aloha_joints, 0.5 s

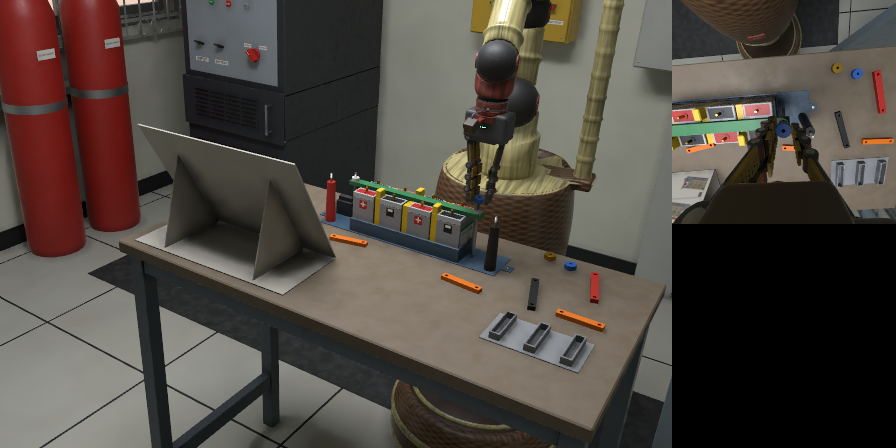R joints -8 -13 30 113 -1 49 -164, 445 50 158, 0 -1 -100, 14 99 -1, 22. Torso joints 186. Base. Camera 1799 413 713, -80 -42 -42, -47 88 2
[-0.132, -0.226, 0.531, 1.968, -0.010, 0.855, -2.860, 0.17, 0.186, 0.000, 0.000, 0.000]

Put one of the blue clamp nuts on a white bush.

[-0.131, -0.222, 0.540, 1.971, -0.010, 0.837, -2.862, 0.08, 0.186, 0.000, 0.000, 0.000]
